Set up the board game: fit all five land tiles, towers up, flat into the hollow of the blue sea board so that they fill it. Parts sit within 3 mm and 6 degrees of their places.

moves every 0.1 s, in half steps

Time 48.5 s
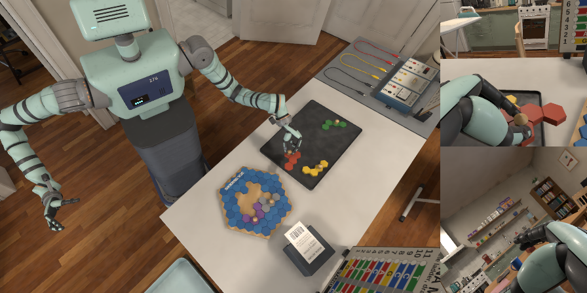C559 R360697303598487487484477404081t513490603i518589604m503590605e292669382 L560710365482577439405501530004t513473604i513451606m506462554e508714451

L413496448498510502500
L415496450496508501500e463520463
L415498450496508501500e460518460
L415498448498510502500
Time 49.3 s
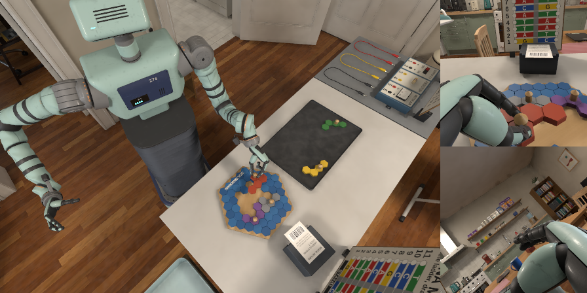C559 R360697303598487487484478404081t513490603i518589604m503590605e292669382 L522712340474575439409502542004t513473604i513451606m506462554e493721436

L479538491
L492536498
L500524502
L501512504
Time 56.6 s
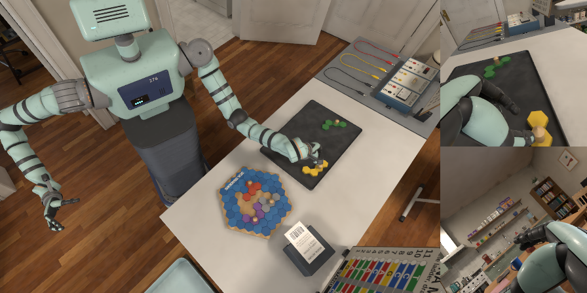C559 R360697303598487487484477404081t513490603i518589604m503590605e292669382 L590716358545586475452500412015t513480605i513441605m506463562e509699401

hold
L500498502
hold
L502500502
L504510499
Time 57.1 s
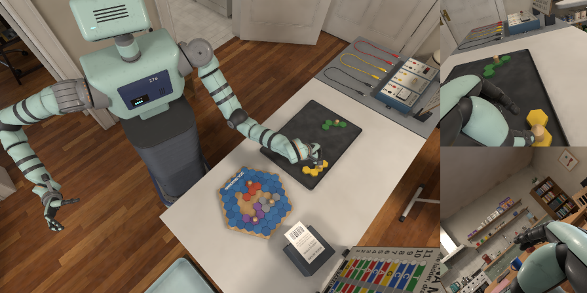C559 R360697303598487487484477404081t513490603i518589604m503590605e292669382 L590718358545586476452501412015t513480605i513441605m506463562e509699401

L508522494
L510528492498502502500
L512530492
L512524494
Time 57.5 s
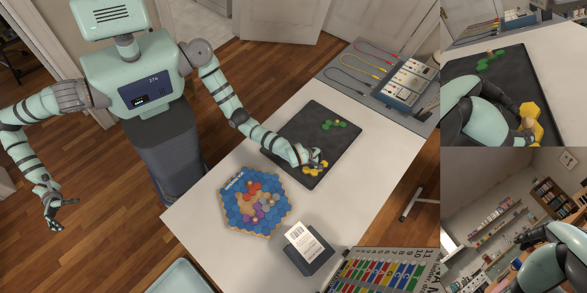C559 R360697303598487487484477404081t513490603i518589604m503590605e292669382 L592723356545586475451500413015t513480605i513441605m506463562e511698401

L511514496
L506506499
L502500502500500500500
hold
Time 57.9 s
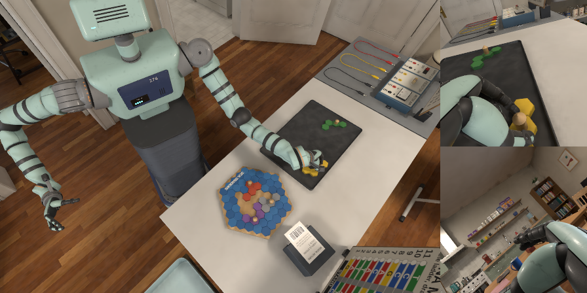C559 R360697303598487487484477404081t513490603i518589604m503590605e292669382 L594727355545586475451500413015t513480605i513441605m506463562e512697400

Lt500496500i500503500
Lt500494500i500505500
L500498502t500494500i500505500
Lt500495500i500505500
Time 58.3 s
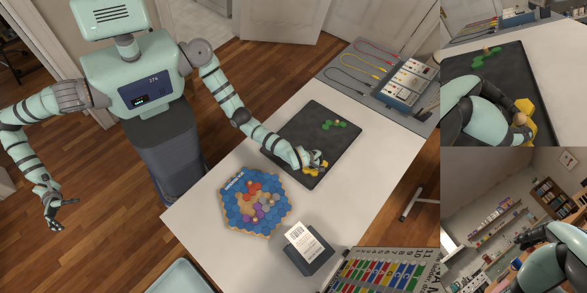C559 R360697303598487487484477404081t513490603i518589604m503590605e292669382 L594727355545586475451500413007t513474605i513446605m506463562e512697400

Lt499495500i500505500
Lt500495500i501505500
Lt500499499i500502499
Lt501495498i501505498m500500499
Lt501493497i501507497m500500497
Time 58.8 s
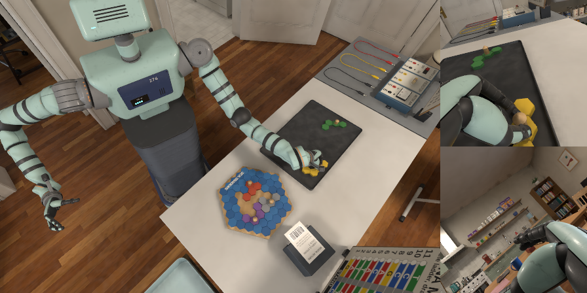C559 R360697303598487487484477404081t513490603i518589604m503590605e292669382 L593727355545586475451500413003t513472604i513449605m506463562e512697400

L500492502
L500484502m500500497
L500476502m500500497e506494499
L500470502i501506499e506494499
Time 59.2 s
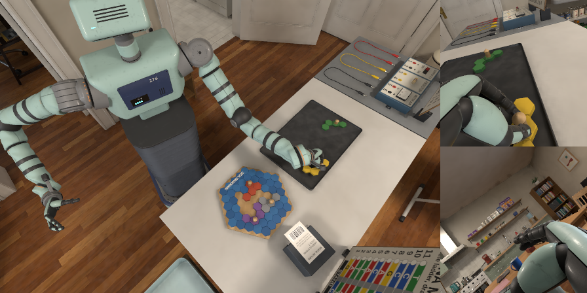C559 R360697303598487487484477404081t513490603i518589604m503590605e292669382 L593724355545586475451500413003t513472604i513449605m506463558e512696400

L502468502
L502468502m500500497
L500472502
L500480502
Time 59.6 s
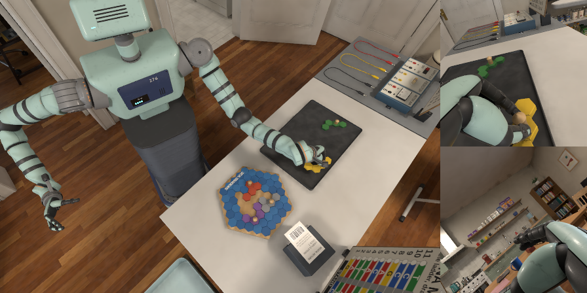C559 R360697303598487487484477404081t513490603i518589604m503590605e292669382 L593717355545586475451500413003t513471604i513449606m506463555e512695399

hold
L502496502
hold
hold
L496486501500504500500
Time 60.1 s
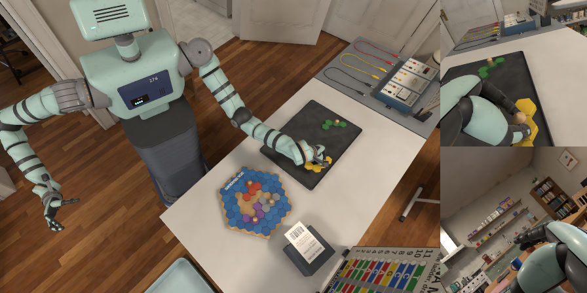C559 R360697303598487487484477404081t513490603i518589604m503590605e292669382 L593716355545586475451500413003t513471604i513449606m506463555e512695399

L490476500500512500500
L482476496500520500500
L477482493500528500500
L475486492500534500500
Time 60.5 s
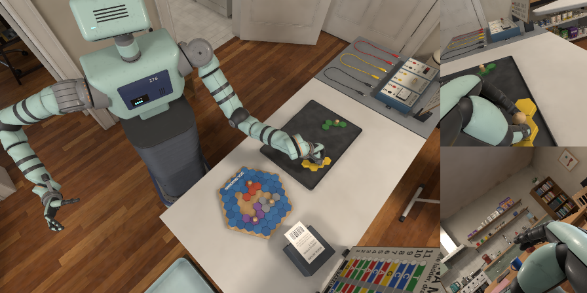C559 R360697303598487487484477404081t513490603i518589604m503590605e292669382 L590712354541586469439500421003t513471604i513449606m506463555e510699402

L473490492502536500500
L474492490502536502500e499522531
L472494489500536502500e503520533
L471494491500538500500
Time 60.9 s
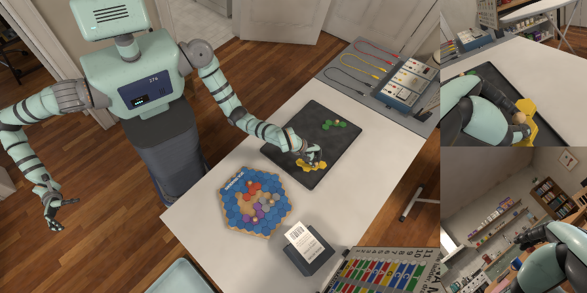C559 R360697303598487487484477404081t513490603i518589604m503590605e292669382 L583711351530586460419500441003t513471604i513449606m506463555e509704409

L472494489500538500500
L474494490500536500500
L474496490500538500500
L474496490502538500500
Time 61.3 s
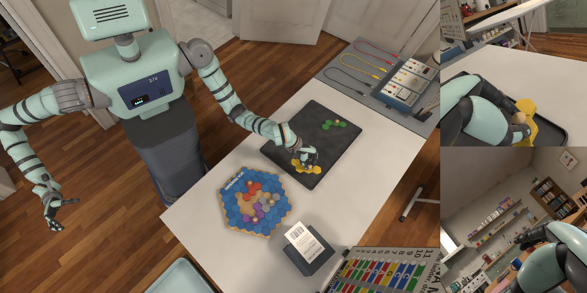C559 R360697303598487487484477404081t513490603i518589604m503590605e292669382 L575710347516587453405501470003t513471604i513449606m506463555e509708415

L472496489500538500500
L472498489500538502500e512504529
L474496490500536502500e517500526
L474496488500536500500
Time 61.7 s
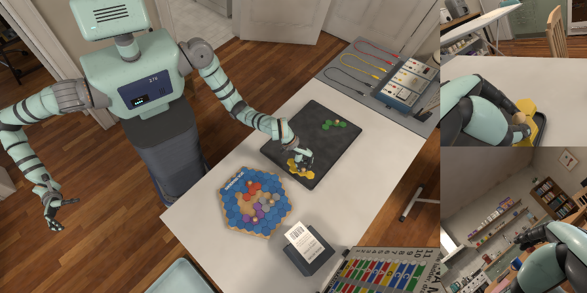C559 R360697303598487487484477404081t513490603i518589604m503590605e292669382 L569710344502587451400502498003t513471604i513449606m506463555e511709421

L472498487500538500500
L472498489500538500500
L474496490500538500500
L474498488500538502500
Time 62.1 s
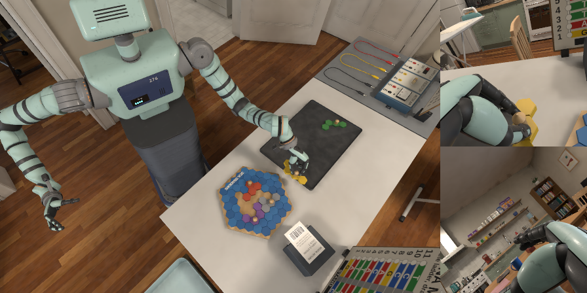C559 R360697303598487487484477404081t513490603i518589604m503590605e292669382 L562710341489588453404502527003t513471604i513449606m506463555e514709426

L474498488500538502500
L472498487500538500500
L472496487500536500500
L472496487500536500500
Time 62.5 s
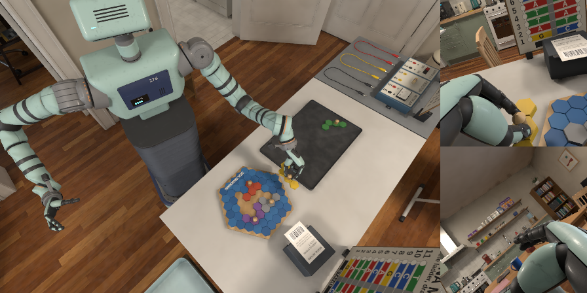C559 R360697303598487487484477404081t513490603i518589604m503590605e292669382 L555710337476588459416502554003t513471604i513449606m506463555e517707428

L472496487500538500500
L472498487500538500500
L473498486500538502500
L473496486500538502500
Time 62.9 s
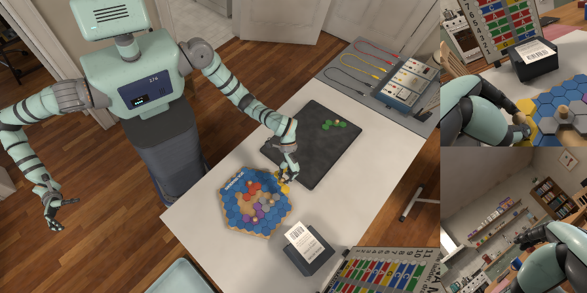C559 R360697303598487487484477404081t513490603i518589604m503590605e292669382 L549710334466588466432502573003t513471604i513449606m506463555e520704427

L472496487500536500500
L470496487498536500500
L470496487498538500500t502495499i501507498
L472496487500538500500
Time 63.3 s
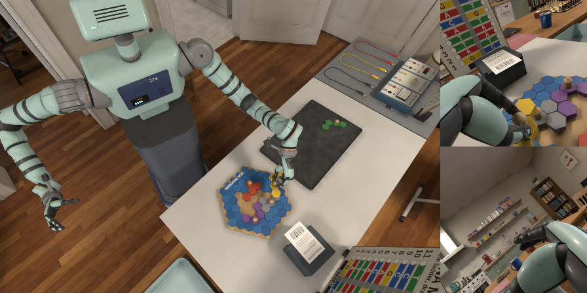C559 R360697303598487487484477404081t513490603i518589604m503590605e292669382 L541710331458588478459503591003t514472604i513449605m506463555e522701424

L473496486500536500500
L471498485500536500500
L470498487500538500500
L470496487498538498500t500493499
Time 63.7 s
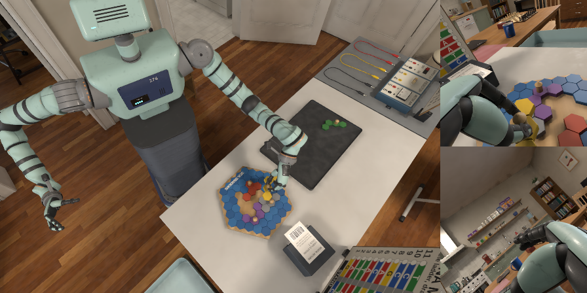C559 R360697303598487487484477404081t513490603i518589604m503590605e292669382 L534710327454588491487503599003t514472604i513449605m506463555e524697417

L468494487498536498500
L468496487500536500500e493482457
L470498487500536500500
L472504487500534500500t500494498
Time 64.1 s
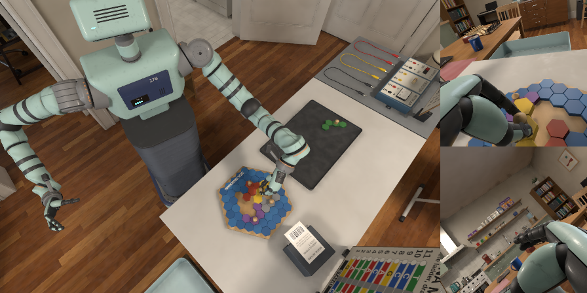C559 R360697303598487487484477404081t513490603i518589604m503590605e292669382 L528710324454589504516503599003t514472605i513449605m506463555e523693409

L474510488498532500500
L477526491498526500500
L485536495500518500500
L492532498500510500500
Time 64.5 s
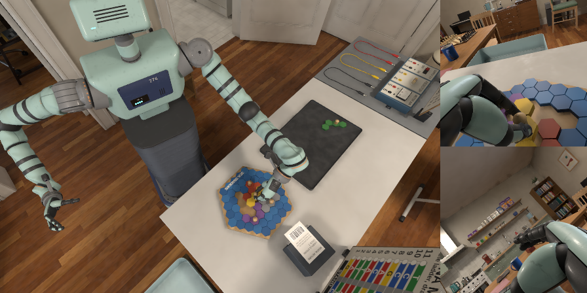C559 R360697303598487487484478404081t513490603i518589604m503590605e292669382 L524716322455589511532504595003t514472605i513449605m506463555e520691402

L498526502
L499514504i501505498
Lt499496499i500503499m500500501
hold
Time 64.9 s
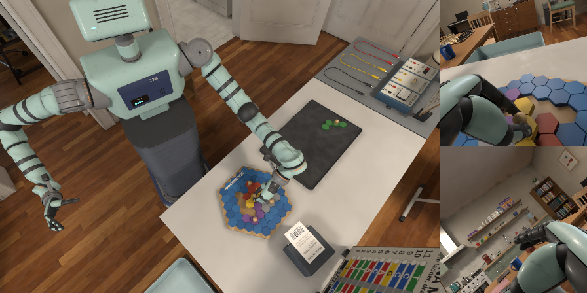C559 R360697303598487487484477404081t513490603i518589604m503590605e292669382 L523720322455589512533504594003t514472605i513449605m506463555e519692402

Li500504499m500500502
Lt500496499
L502498500500504498500
L502498500502506498500
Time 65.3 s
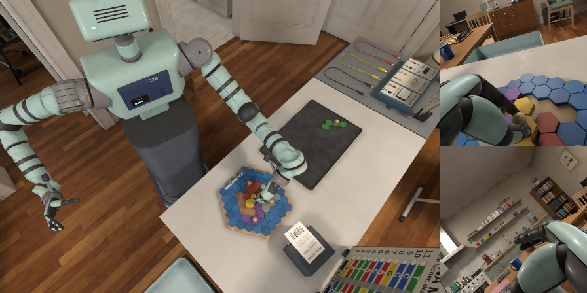C559 R360697303598487487484477404081t513490603i518589604m503590605e292669382 L523720322456589513535503594003t513472605i513449605m506463556e519691401

L500498502502508498500
L500498502503508497500
L500500500503508497500
L502500500502506498500
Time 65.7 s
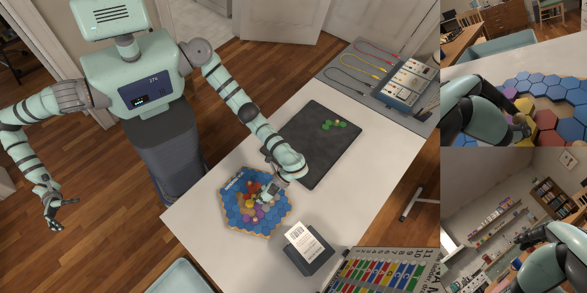C559 R360697303598487487484477404081t513490603i518589604m503590605e292669382 L523721322459589518541500591003t513472605i513449605m506463556e519688399

L502502502
L499506504
L500506502
L500506502
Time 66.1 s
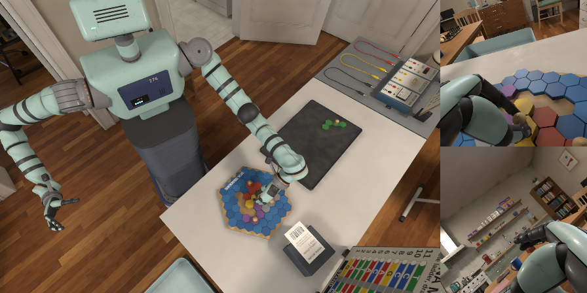C559 R360697303598487487484477404081t513490603i518589604m503590605e292669382 L523723322459589519541500591003t513472605i513449605m506463556e519688398

L502506502
L501508504
L501506504
L502504502
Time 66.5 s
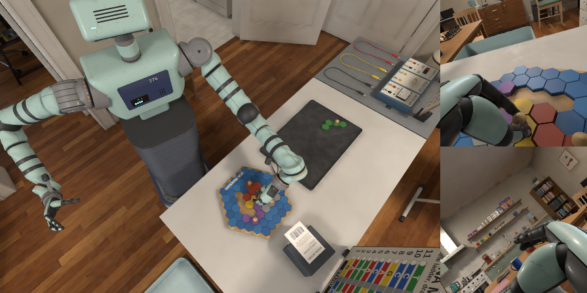C559 R360697303598487487484477404081t513490603i518589604m503590605e292669382 L523725322459589519541500591003t513472605i513449605m506463557e519688398

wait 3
Lt500498499i500502499
Lt499500500i500500501
Lt500501500i500499500
Lt500502500i500498500
Lt500502500i500498499
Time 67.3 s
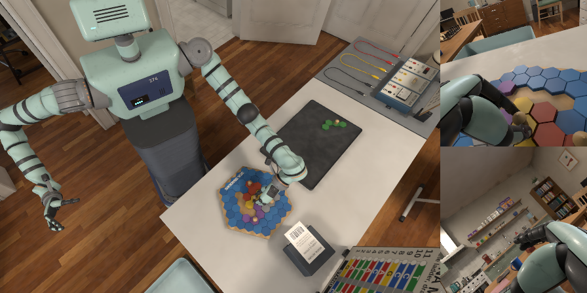C559 R360697303598487487484477404081t513490603i518589604m503590605e292669382 L524725322459589519541500591006t513474605i513447606m506463557e519688398

Lt500503500i500497500
Lt500503500m500500502
Lm500501503
hold
Lm499501503
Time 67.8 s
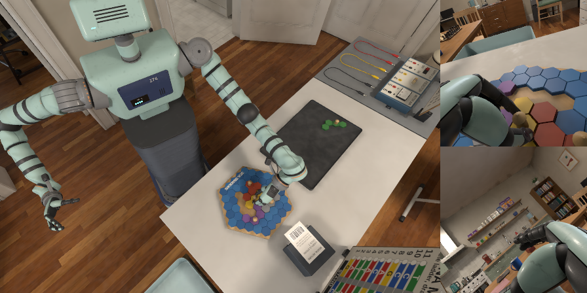C559 R360697303598487487484477404081t513490603i518589604m503590605e292669382 L523725322459589519541500591010t513477605i513445606m506464559e519688398

Lm499500502
hold
Lm500499501
Lm500499501
Lm500499501
L499488504t500503500i500497500
L499470504m500500501
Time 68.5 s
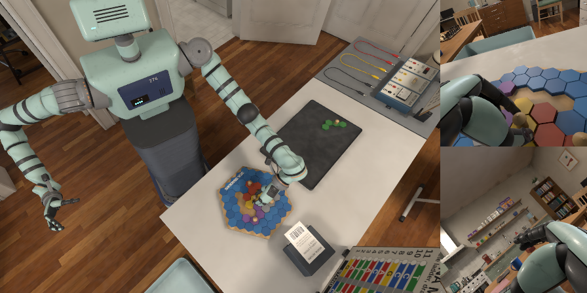C559 R360697303598487487484477404081t513490603i518589604m503590605e292669382 L523724322459589518541500591011t513477605i513444606m505463562e519688398

L508456510500496500500
L521446523500490502500
L540450540501480504500
L557466556501472506500
